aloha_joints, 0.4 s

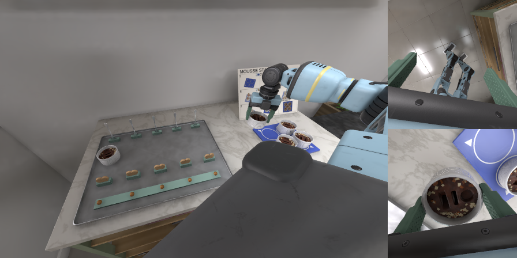R joints 90 95 -72 94 92 -86 53, 357 -620 136, 0 0 -100, -81 -59 0, 83. L joints 144 74 -86 129 121 -111 90, 303 332 335, -1 0 -100, 49 -87 -1, 110. Torso joints 455. Base. Head -39 42. Camera 149 -53 537, 57 -47 -67, -64 -77 0
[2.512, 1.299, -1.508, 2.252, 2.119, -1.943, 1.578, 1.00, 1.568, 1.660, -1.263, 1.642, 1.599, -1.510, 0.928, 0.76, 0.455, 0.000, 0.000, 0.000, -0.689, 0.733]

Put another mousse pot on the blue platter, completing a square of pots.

[2.514, 1.299, -1.507, 2.251, 2.120, -1.945, 1.578, 1.00, 1.593, 1.733, -1.367, 1.446, 1.637, -1.446, 0.878, 0.67, 0.454, 0.000, 0.000, 0.000, -0.688, 0.733]
